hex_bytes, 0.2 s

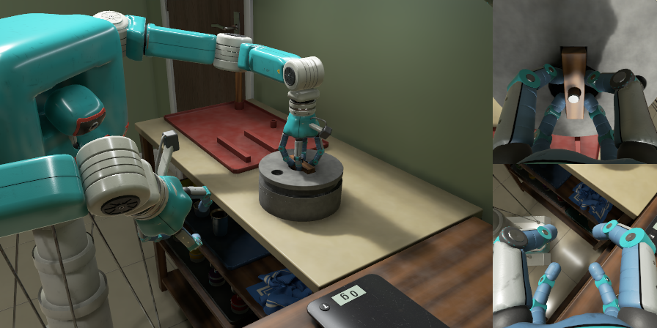R -102 381 586, 22 70 67, 52 50 -69, 53, tips 0 -33 123, 34 0 123, 0 33 123, -33 0 123. L 121 478 977, 1 100 0, -27 0 -96, 26, tips 0 19 122, 21 0 122, 0 -20 122, -20 0 122. Base. Camera 1342, -1 44 90, 100 2 0

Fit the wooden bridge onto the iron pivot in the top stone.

800800800800800800938800800800800800800800800800800800800800800800800800800E6780090C8A59807E690180068190A68D7E68FF800800800
